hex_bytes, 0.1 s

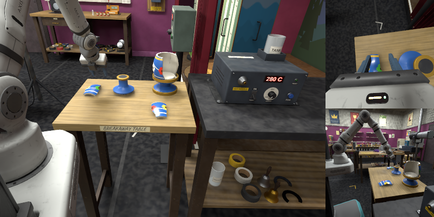R -303 383 954, 2 85 52, 100 0 -3, 52. Camera 465, 2 52 86, 100 -4 0

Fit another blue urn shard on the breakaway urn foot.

7DD7A38247EA82C833873
